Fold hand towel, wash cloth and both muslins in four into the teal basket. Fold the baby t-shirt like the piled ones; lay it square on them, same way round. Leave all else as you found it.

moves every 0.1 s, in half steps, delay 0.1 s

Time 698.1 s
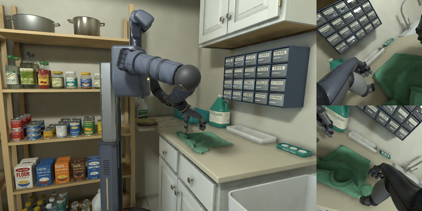C508 R555567504507599512598491518070t515504624i521589626m504589625r487589621l472592608e529496416 L560563563542590490410542509028t515475624i521431625m504431625r488431622l472428609e500519649

R504504520492500517500 L533496510509524507500e520452518
R507506521494502517500 L534498512509524509500
R505512524494502517500e527492539 L534496512509524509500
R505514526492500517500 L533496510509524509500
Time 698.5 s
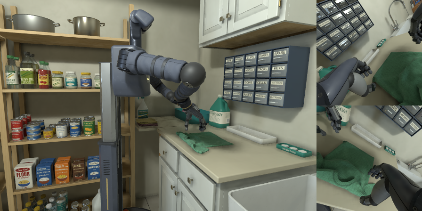C508 R555568508494600507598505517070t515504625i521589626m504589625r487589621l472592608e535494423 L567563565534593489411536527028t515475624i521431625m504431625r488431622l472428609e504509653

R505514526492500517500 L531496508509524509500
R503516526494500517500 L529496508509524507500
R503518524494500517500 L529496508511524507500
R502518520494502517500 L529498508511524509500
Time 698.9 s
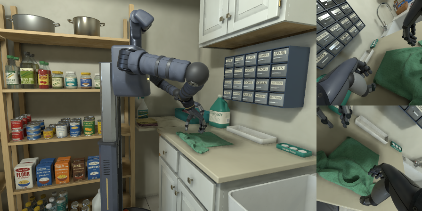C508 R556571513481598502597519516070t515504625i521589626m504589625r487589621l472592608e540493431 L574562567526596490415528545028t515475624i521431625m504431625r488431622l472428609e507503654

R504518516494502515500 L527498507509524509500
R504518514494500515500 L527498507509524509500
R503518510494500515500 L525498507509524509500
R503516506494500513500e509500523 L523500505509524507500
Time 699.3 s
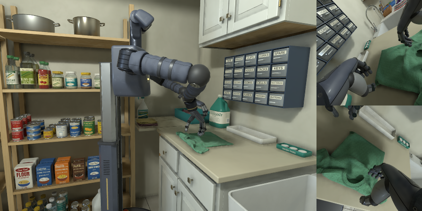C508 R556575517469595497594531514070t515504625i521589626m504589625r487589621l472592608e543495438 L580562569519598494423519561028t515475624i521431625m504431625r488431622l472428609e512498654

R500514502497500508500e506500515 L523502505509524505500
R500514502 L523502505507526505500
R500514500 L521504505507524505500
R500514498 L519506504506524503500
